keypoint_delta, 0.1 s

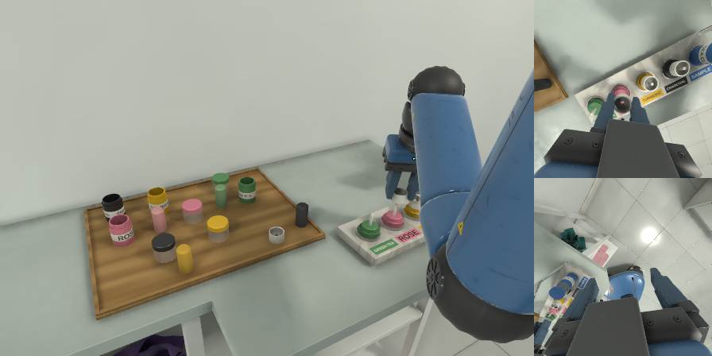R 665 270 692, 0 100 0, 97 0 -24, 94. L 268 371 583, 4 97 24, 99 -1 -12, 30. Base. Camera 475, 0 51 86, 100 -1 0

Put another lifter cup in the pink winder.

R500500500 L500504500495500501504500500 B500500500
